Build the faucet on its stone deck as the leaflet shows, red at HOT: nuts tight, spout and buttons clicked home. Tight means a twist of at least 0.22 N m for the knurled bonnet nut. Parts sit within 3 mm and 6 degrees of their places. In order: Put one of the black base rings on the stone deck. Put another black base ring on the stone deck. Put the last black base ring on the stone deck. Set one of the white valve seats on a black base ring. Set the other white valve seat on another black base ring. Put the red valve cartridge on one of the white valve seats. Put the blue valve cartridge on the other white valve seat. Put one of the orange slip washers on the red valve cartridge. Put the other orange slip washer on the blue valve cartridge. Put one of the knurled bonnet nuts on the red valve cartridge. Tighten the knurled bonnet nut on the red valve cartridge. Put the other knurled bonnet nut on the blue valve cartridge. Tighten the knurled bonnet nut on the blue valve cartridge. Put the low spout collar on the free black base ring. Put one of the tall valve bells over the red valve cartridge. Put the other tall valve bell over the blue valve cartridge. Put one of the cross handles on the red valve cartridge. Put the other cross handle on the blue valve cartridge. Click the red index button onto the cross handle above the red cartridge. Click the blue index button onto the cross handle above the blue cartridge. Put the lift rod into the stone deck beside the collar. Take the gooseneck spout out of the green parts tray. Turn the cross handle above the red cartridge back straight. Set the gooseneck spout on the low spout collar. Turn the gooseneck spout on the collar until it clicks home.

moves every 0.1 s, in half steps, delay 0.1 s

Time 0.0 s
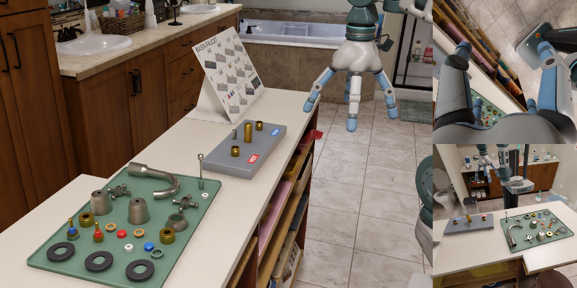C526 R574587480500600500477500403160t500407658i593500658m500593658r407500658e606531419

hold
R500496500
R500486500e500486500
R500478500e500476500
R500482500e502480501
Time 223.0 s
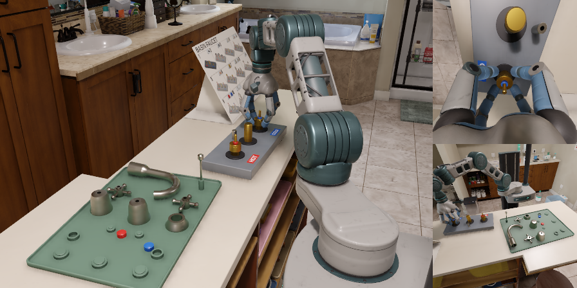C526 R532630572500600500445500583040t500470658i530500658m500530657r470500658e546550503

R500500500500392500500
R500500500500392500500
R500500500500390500500
R500500500500390500500
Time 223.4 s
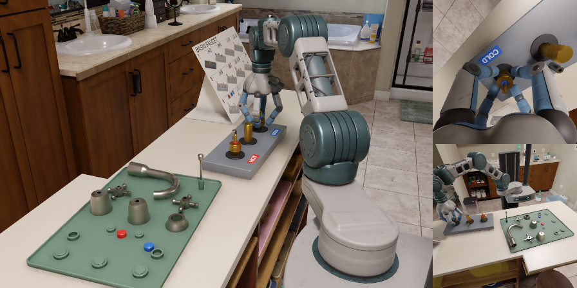C526 R532630572500600500402500517040t500470658i530500657m500530657r470500658e548550504

R499500497500390500500
R501500498500390500500
R500500500500390500500
R500500500499398502500
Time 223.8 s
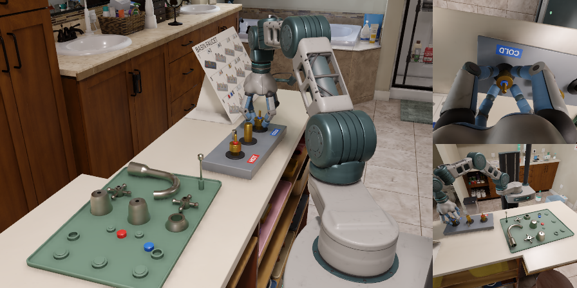C526 R532630572500600500420500440040t500470658i530500657m500530657r470500658e550551504

R500498500499436502500
R500498500
hold
hold
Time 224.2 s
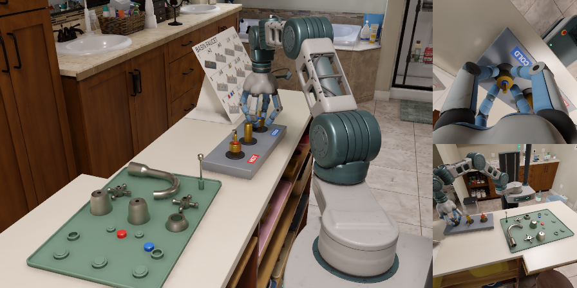C526 R532630572500600499458499409040t500470658i530500657m500530657r470500658e551551504

R500500500t500506500i495500500m500495500r506500500
R500500500502504501500
R500500500502506501500t500506500i495500500m500495500r506500500
R500500500500506500500t500501500i495500500m500495500r505500500
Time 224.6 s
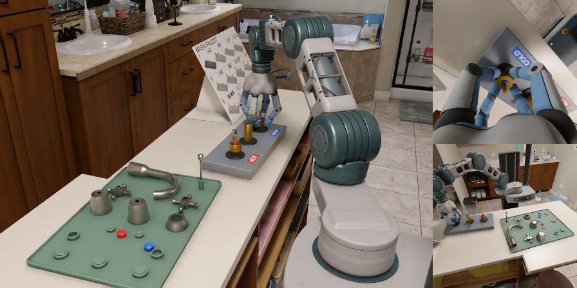C526 R532630572500600500456500410032t500475658i526500658m500526657r475500658e551551504

R500500500498510499500t500504498i495500498m500495498r506500498
R500500500500522500500t500510495i486500494m500486494r514500493e504502502
R500500500500556500500t500516492i478500489m500479489r522500488
R501498498500592500500t500516492i477500487m500478488r523500487
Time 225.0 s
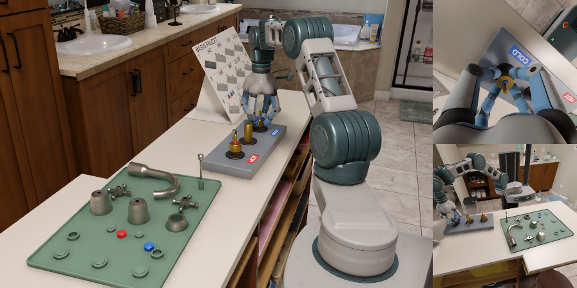C526 R532630572500600500444500417029t500476657i525500657m500524657r477500657e551551504

R499498497501610498500i477500488m500478488
R499498497501612498500
R499498497498612499500
R499498497498612499500
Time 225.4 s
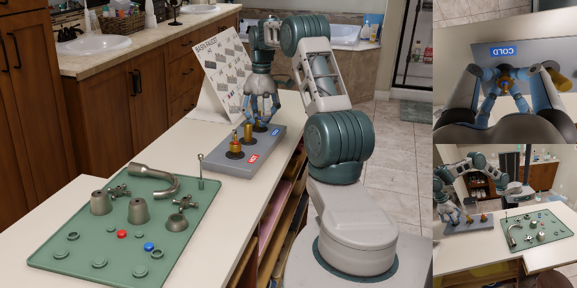C526 R532630572500600500402500482027t500477657i524500657m500523657r477500657e549550503

R499498497500612500500
R499498497500612500500
R498496499500612500500e496498500
R498496499500612500500
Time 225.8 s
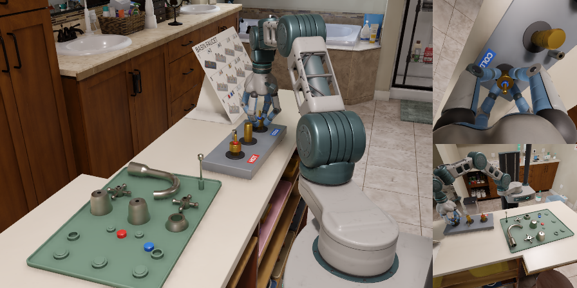C526 R533630572500600500421500561027t500477657i524500657m500523657r477500657e547550503

R498498499500612500500
R498496499500612500500
R498496499500612500500
R498496499500612500500
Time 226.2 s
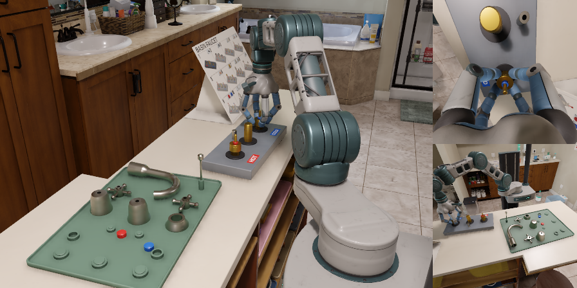C526 R533630572500600500491500600027t500477657i524500657m500523657r477500657e546550503

R498496499500612500500
R497496501500612500500
R497496501500612500500
R497496501500612500500
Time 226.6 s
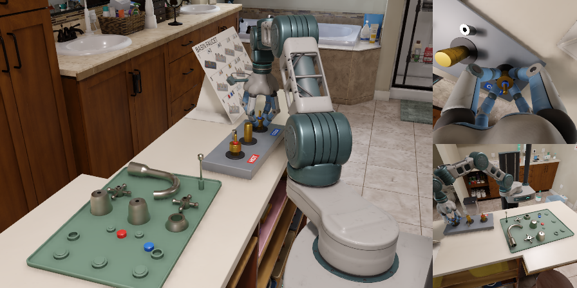C526 R533630572500600500568500573027t500477657i524500657m500523657r477500657e543550502

R497496501500612500500
R497496501500612500500
R497496501500612500500
R497496501501604498500
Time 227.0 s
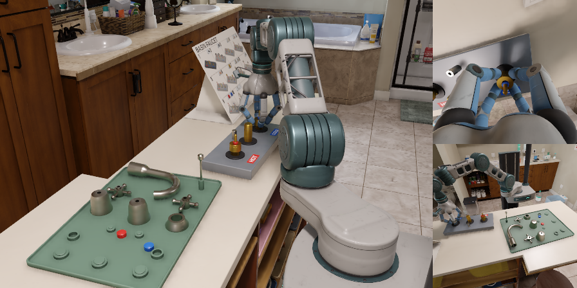C526 R532630572499600500600501499027t500477657i524500657m500523657r477500657e541551502

R500496500501566498500
hold
R500496500
hold
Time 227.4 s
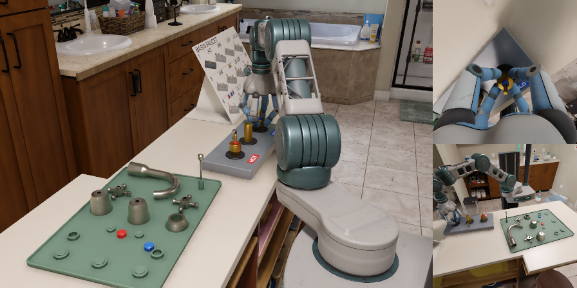C526 R532630572500600500592500462027t500477657i524500657m500523657r478500657e539552501

hold
R500496500500530500500
R500496500500554500500
R500496500500542500500
hold
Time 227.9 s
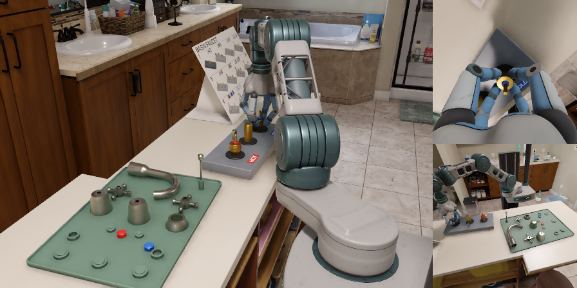C526 R532630572500600500584500445027t500477656i524500657m500523657r478500657e539552501

hold
hold
Rt500513494i477499487m501478488r522499488
hold
hold
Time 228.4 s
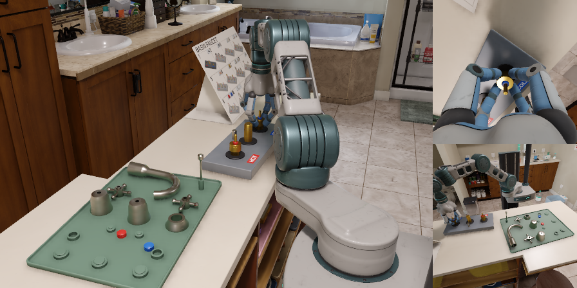C526 R532630572500600500580500440027t500477656i523500657m500523657r478500657e539552501

hold
hold
R500492500
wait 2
R500492500502528501500
R500492500502550501500
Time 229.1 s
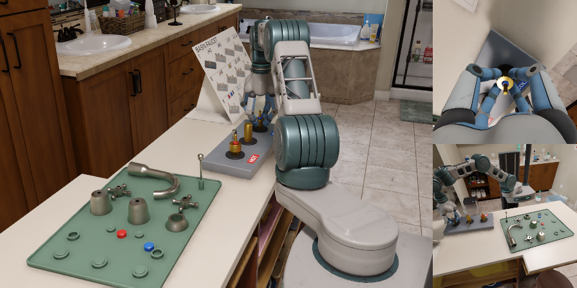C526 R532630572500600500580500440027t500477656i523500657m500523657r478500657e539552501

R498492499500538500500
R498492499500516500500
hold
hold
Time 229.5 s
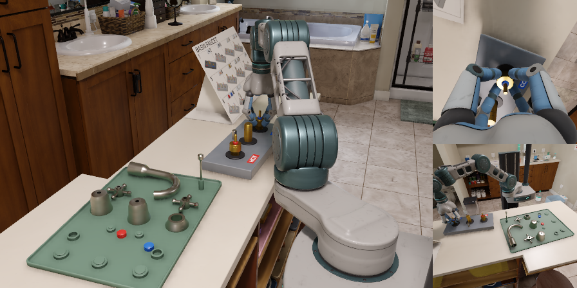C526 R532630572500600500564500423027t500478656i523500656m500523657r478500657e538553501

hold
R501498498500500500500
hold
hold
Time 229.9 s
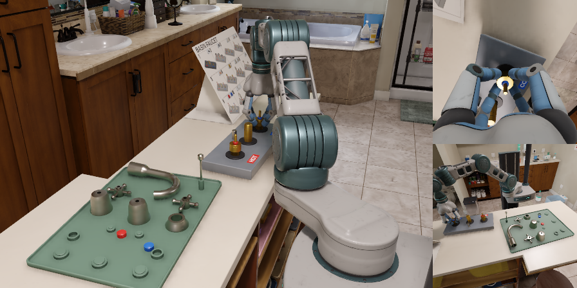C526 R532630572500600500565500424027t500477656i523500656m500523657r478500657e538553501

hold
Rt500508497i486500493m500486493r514500493
Rt500501499i498500499m500498499r502500499
Rt500498500i502500500m500502500r498500500
Rt500496500i504500500m500504500r496500500
Rm500504500
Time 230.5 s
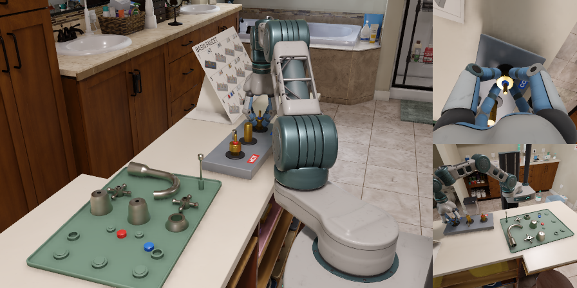C526 R532630572500600500565500424030t500476657i525500657m500524657r476500657e538552501

hold
Rt500498500i502500500r497500500
Rt500498500m500502500r497500500
R498496499i502500500
